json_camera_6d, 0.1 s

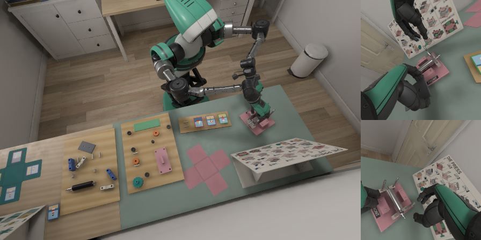R 424 -34 944, 7 44 89, 86 42 -28, 32, tips 15 24 124, 24 70 125, 6 70 126, -10 40 66, -22 39 59. L 435 -141 1070, 10 47 88, -53 -72 45, 53, tips 15 -11 124, 23 -79 125, 6 -79 125, -10 -43 56, -22 -42 51. Base. Camera 1021, -4 -43 -90
{"right": {"position": [0.424, -0.034, 0.944], "rotation": [0.497, -0.793, 0.352, 0.865, 0.418, -0.277], "gripper": 0.032, "thumb": [0.015, 0.024, 0.124], "index": [0.024, 0.070, 0.125], "middle": [0.006, 0.070, 0.126], "ring": [-0.010, 0.040, 0.066], "little": [-0.022, 0.039, 0.059]}, "left": {"position": [0.435, -0.141, 1.070], "rotation": [-0.842, 0.509, -0.177, -0.530, -0.722, 0.445], "gripper": 0.053, "thumb": [0.015, -0.011, 0.124], "index": [0.023, -0.079, 0.125], "middle": [0.006, -0.079, 0.125], "ring": [-0.010, -0.043, 0.056], "little": [-0.022, -0.042, 0.051]}, "base": [0.000, 0.000, 0.000]}

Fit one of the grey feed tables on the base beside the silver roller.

{"right": {"position": [0.403, -0.021, 0.939], "rotation": [0.347, -0.854, 0.387, 0.935, 0.282, -0.214], "gripper": 0.032, "thumb": [0.015, 0.024, 0.124], "index": [0.023, 0.070, 0.125], "middle": [0.006, 0.071, 0.125], "ring": [-0.010, 0.040, 0.066], "little": [-0.021, 0.039, 0.059]}, "left": {"position": [0.435, -0.111, 1.031], "rotation": [-0.839, 0.524, -0.151, -0.523, -0.696, 0.492], "gripper": 0.038, "thumb": [0.016, -0.027, 0.122], "index": [0.023, -0.073, 0.125], "middle": [0.006, -0.070, 0.122], "ring": [-0.010, -0.043, 0.055], "little": [-0.021, -0.042, 0.051]}, "base": [0.000, 0.000, 0.000]}
